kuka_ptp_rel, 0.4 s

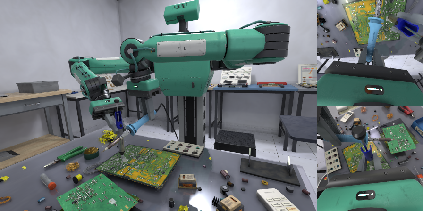R joints 91 44 -105 105 100 -26 -17, 623 -59 151, 27 72 -64, 94 -35 1, 20. L joints 92 18 -90 89 99 -97 51, 569 26 190, -16 6 -99, -35 -94 0, 19. Torso joints 561. Base. Camera 1018 289 333, -88 -43 -21, -43 90 -5

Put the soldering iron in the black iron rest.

R: PTP_REL {A1 -1.68, A2 -8.22, A3 1.89, A4 -8.59, A5 1.23, A6 -0.69, A7 -0.42}
R: GRIP(0.0)
L: PTP_REL {A1 0.37, A2 3.75, A3 -1.34, A4 -3.72, A5 -0.58, A6 0.06, A7 -7.62}
L: GRIP(0.0)
SET_torso({t1 4.1})
